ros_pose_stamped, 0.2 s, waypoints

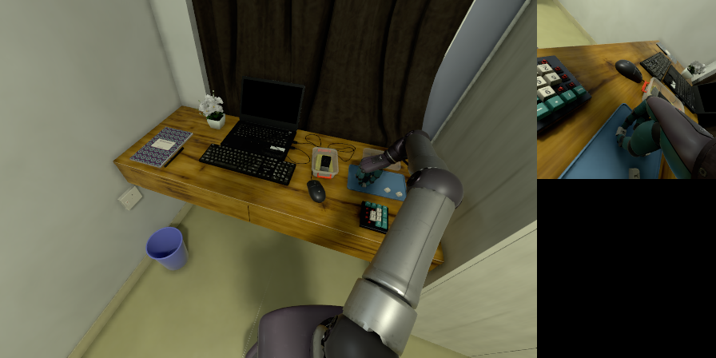R 625 -231 20, 0 0 -100, 7 100 0, 3, tips 15 32 124, 16 58 126, 6 43 73, -10 40 66, -21 39 59. Base. Camera 22 153 694, 68 1 -74, 1 -100 0
pose: {position: {x: 0.6255, y: -0.2308, z: 0.0200}, orientation: {x: -0.034, y: -0.999, z: -0.001, w: 0.002}}
gripper: {position: 0.0033}
thumb: {thumb_x: 0.0152, thumb_y: 0.0323, thumb_z: 0.1244}
index: {index_x: 0.0158, index_y: 0.0581, index_z: 0.1257}
middle: {middle_x: 0.0062, middle_y: 0.0432, middle_z: 0.0734}
ring: {ring_x: -0.0101, ring_y: 0.0402, ring_z: 0.0656}
little: {little_x: -0.0214, little_y: 0.0390, little_z: 0.0588}
base: {forward: 0.0000, left: 0.0000, turn_left: 0.000}

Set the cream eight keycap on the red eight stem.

pose: {position: {x: 0.6255, y: -0.2304, z: 0.0221}, orientation: {x: -0.038, y: -0.999, z: 0.001, w: 0.002}}
gripper: {position: 0.0000}
thumb: {thumb_x: 0.0152, thumb_y: 0.0403, thumb_z: 0.1224}
index: {index_x: 0.0168, index_y: 0.0511, index_z: 0.1237}
middle: {middle_x: 0.0062, middle_y: 0.0431, middle_z: 0.0717}
ring: {ring_x: -0.0101, ring_y: 0.0402, ring_z: 0.0630}
little: {little_x: -0.0204, little_y: 0.0390, little_z: 0.0558}
base: {forward: -0.0003, left: -0.0002, turn_left: 0.000}
